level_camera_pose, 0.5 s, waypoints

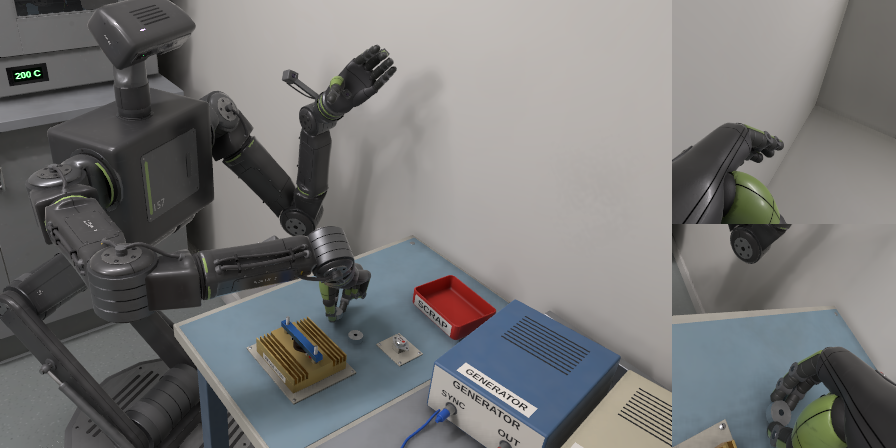R 36 730 893, 0 100 -1, 32 1 95, 17, tips 14 31 123, 24 63 125, 5 64 125, -10 43 55, -22 42 50. L 53 363 1109, 3 -33 -94, -67 69 -26, 96, tips 15 12 123, 21 -106 124, 4 -106 125, -13 -107 122, -28 -104 102. Base. Camera 756, 3 52 85, 100 -5 0
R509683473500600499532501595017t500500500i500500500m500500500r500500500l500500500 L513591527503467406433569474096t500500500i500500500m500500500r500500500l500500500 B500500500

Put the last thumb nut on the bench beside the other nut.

R509685473500600499532501595026t500494500i500506500m500505500r500499500 L513591527503467406433570474096
